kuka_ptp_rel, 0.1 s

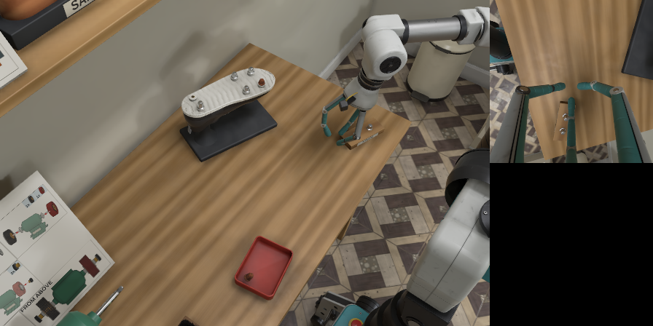R joints 93 80 -89 127 -92 79 -96, 403 -259 90, 14 13 -98, 80 -60 4, 29, tips 0 -21 199, 18 10 199, -18 11 199. Torso joints 296. Base. Camera 113 537 1071, 35 -47 -81, -78 -63 3

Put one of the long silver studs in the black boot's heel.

PTP_REL {A1 -0.26, A2 1.47, A3 0.31, A4 -1.64, A5 0.50, A6 2.08, A7 -0.50}
GRIP(28.8)
